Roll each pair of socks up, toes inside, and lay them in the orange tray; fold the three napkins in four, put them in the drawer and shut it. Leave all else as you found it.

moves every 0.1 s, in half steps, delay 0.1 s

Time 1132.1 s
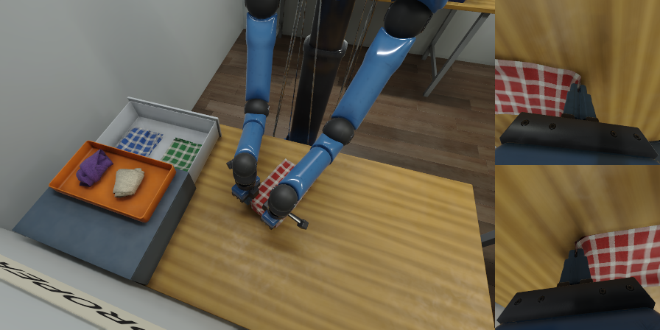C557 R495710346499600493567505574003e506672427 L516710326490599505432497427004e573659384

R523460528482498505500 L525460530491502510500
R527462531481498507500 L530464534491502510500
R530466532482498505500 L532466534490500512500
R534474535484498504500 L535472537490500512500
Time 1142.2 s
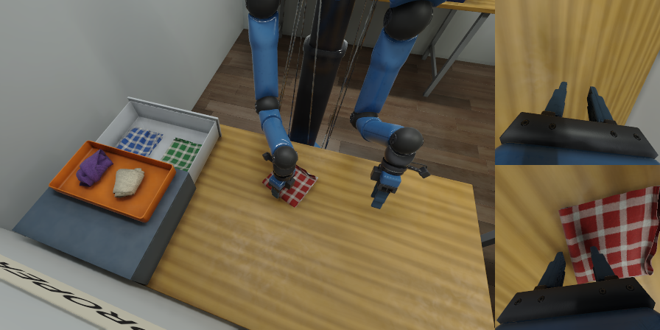C557 R526716359501600501568499573049e516676435 L602690333490592462463461416040e612682420

R498522499
R500518500
R502510501
hold
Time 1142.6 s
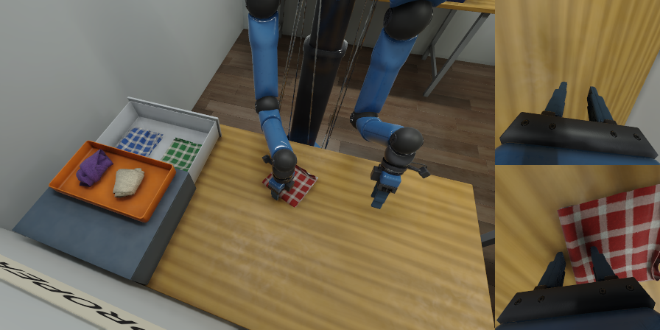C557 R526719358501600501568499573049e516676435 L602690333490592462463461416040e612682420

R500508500
R499508502500500500495
R501506502
R503506505499500502494
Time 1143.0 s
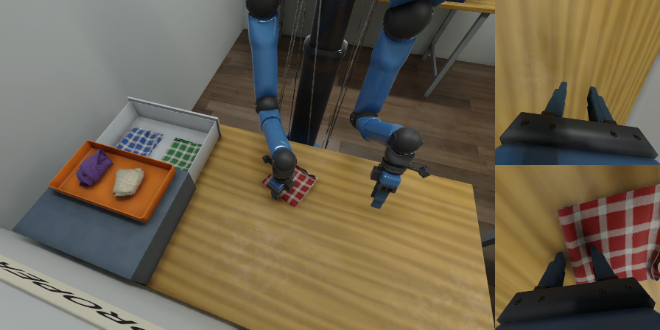C557 R526719358501600501568498574049e516676435 L602690333490592462463461416040e612682420

R505506506
R505506506499500502494
R505504506500500500500
R503504505500500500494
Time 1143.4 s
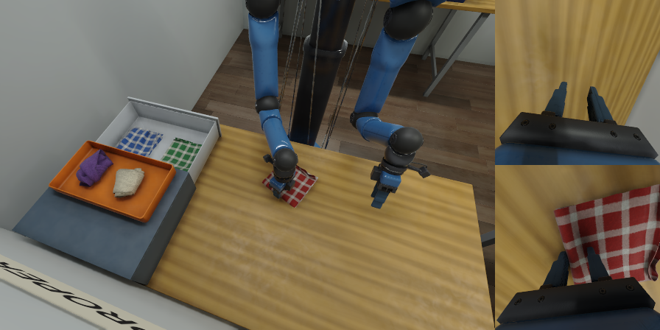C557 R527719359501600501568499574037e516677436 L602690333490592462463461416040e612683420

R503506505
R503506505500500500495
R505506506
R503504505499500502496 L500500500
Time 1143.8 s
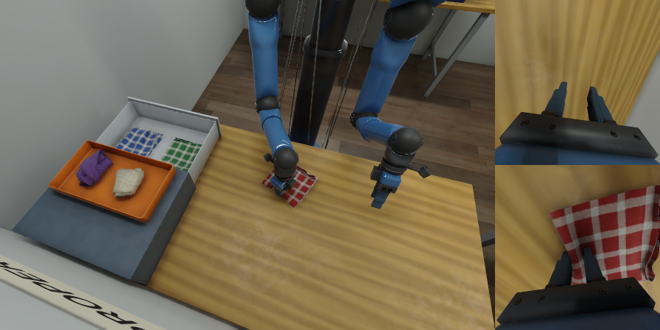C557 R528719360501600501568498573026e516677437 L602690333490592462463461416040e612682420

R503504505
R503506505500500500495
R505506506
R503506505500500500496
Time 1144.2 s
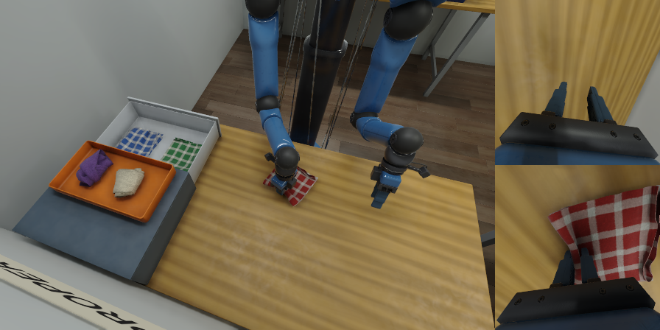C557 R529719361501600501568499573017e517677438 L602690333490592462463461416040e612683420

R505504506
R505506506500500500495
R504506507
hold
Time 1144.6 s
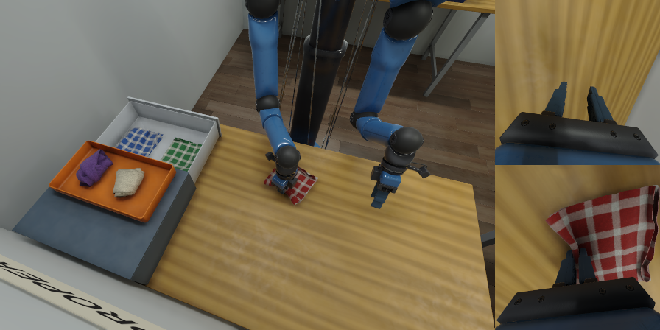C557 R529719361501600500568499573012e517677438 L602690333490592462463461416040e612683420

R501506504502500501500
R501506502502500501496
hold
hold
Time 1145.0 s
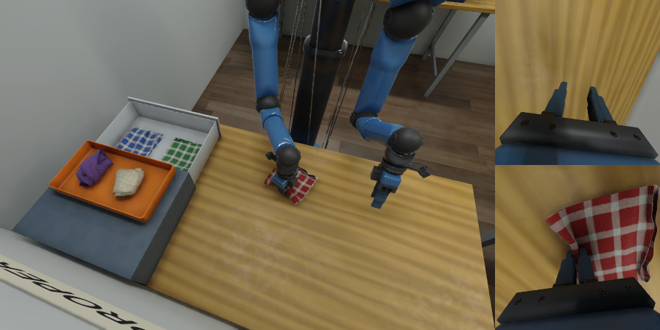C557 R530719362501600501568499573011e517678438 L602690333490592462463461416040e612683420

hold
R501502502 L500496500
R501490502e499486504 L500484500e501484498
R501474502e499468504 L500468500e500466500
R499456502e499458502 L500456500e501456498
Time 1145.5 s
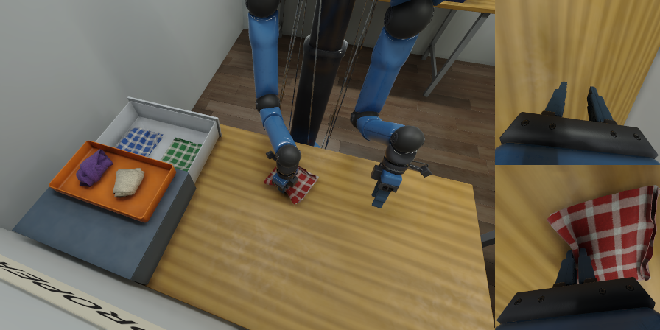C557 R530718362501600501568499573011e517677439 L602687333490592462463462416040e612681420

R499446502e501458498 L499448502e500456494
R500448500e501458498 L499448502e500458494
R500458500e500458500 L500458500e501458498
R500462500e500460500 L500462500e500458500
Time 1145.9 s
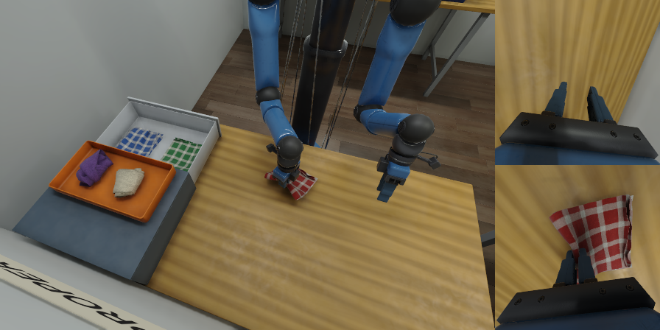C557 R530707362501600501568499573011e517667438 L602676333490592462463461416040e612672419

R500460500e500460500 L500462500e500460500
R500460500e500460500 L500460500e500460500
R500462500e500460500 L502462501e499460502
R500470500e499460502 L502470501e500460506
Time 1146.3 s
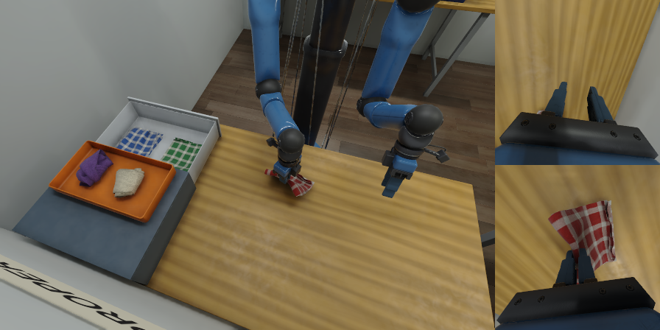C557 R530698362501600501568499573011e517658438 L602668333490592462463461416040e612663419

R500484500e499472504 L499484502e500472508
hold
L500500500
hold
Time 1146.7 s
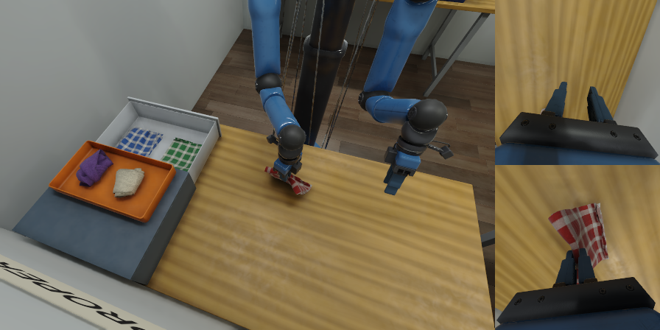C557 R530695362501600501568499573011e517653439 L602665334490592462463462416040e612657420

hold
hold
R499494502
R498488501498502499500
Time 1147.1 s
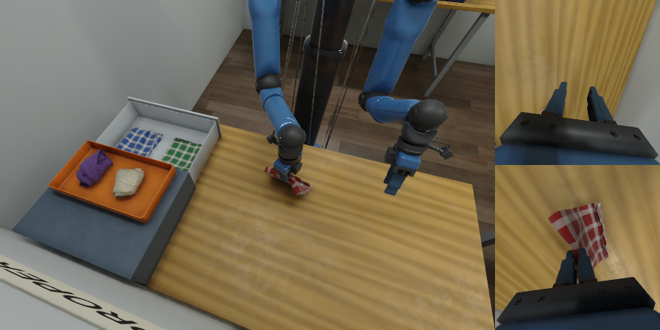C557 R530695362501600501568499573011e517653439 L602665333490592462463462416040e612658420

R493478502494502498500
R491470502490504499500
R489458503485504500500
R484450504480506498500
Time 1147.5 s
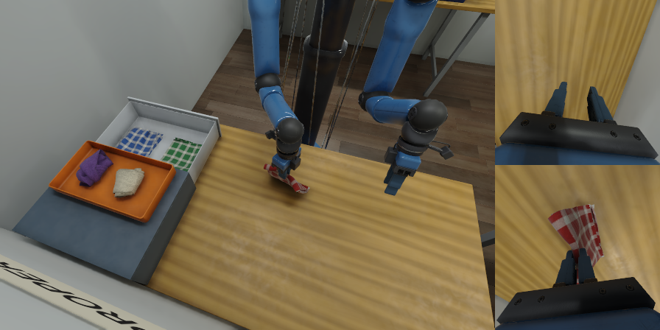C557 R528690362501600495570503572011e516653441 L602665333490592462463462416040e612658420

R477446506478508498500
R471442508478510498500
R464444510479512500500
R457448513479514500500
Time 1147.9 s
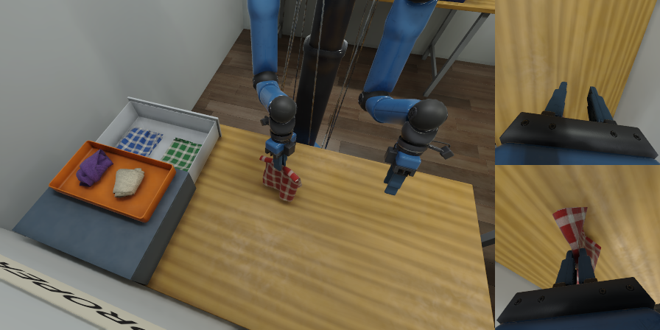C557 R523678364502598478574513566011e514655447 L602665333490592462463461416040e612658420

R452450515481516501500
R445452518483516501500
R443454519484518504500
R443456519485518502500
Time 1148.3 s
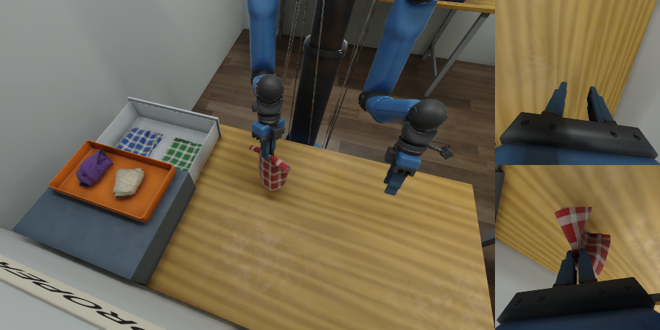C557 R511667367498594465581522554011e512657453 L602665333490592462463461416040e612658420

R443458519485518502500
R440458520485520502500
R440462522487520501500
R439466524488520499500
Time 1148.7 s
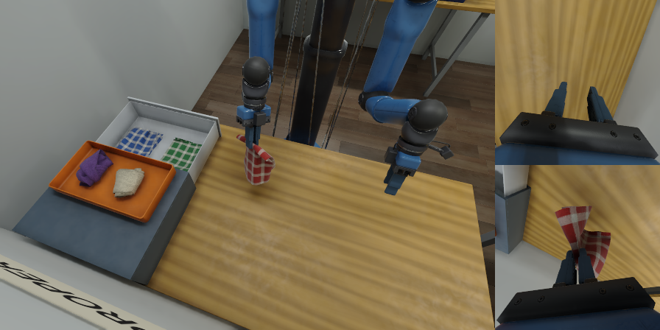C557 R498657372491589455588528539011e511657458 L602665333490592462463461416040e612658420

R438470526490522499500
R435474529490524499500
R435480531492524498500
R437482532492524498500
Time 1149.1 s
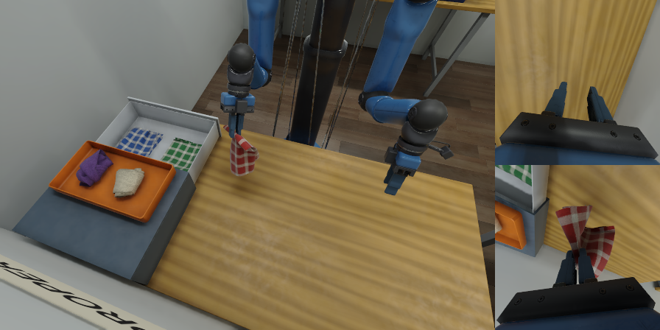C557 R484651378485585450593529521011e510658461 L602665333490592462463461416040e612658420

R445484526496526507500
R455486520502528515500
R459488519505528518500
R457488521504528516500
